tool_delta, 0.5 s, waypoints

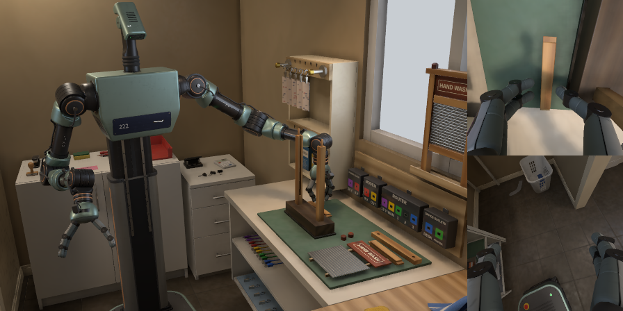R -488 690 1267, 16 79 -59, -99 12 -11, 126, tips 0 -80 143, 12 79 144, -12 79 144. L 330 732 1717, 0 100 0, -93 0 -36, 33, tips 0 25 145, 12 -25 146, -12 -25 146. Base. Camera 803, -1 30 95, 100 3 0

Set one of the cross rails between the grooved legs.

R500500500500500500500t500499500i500500500m500500500 L500499537500501499499t500500500i500500500m500500500 B500500500
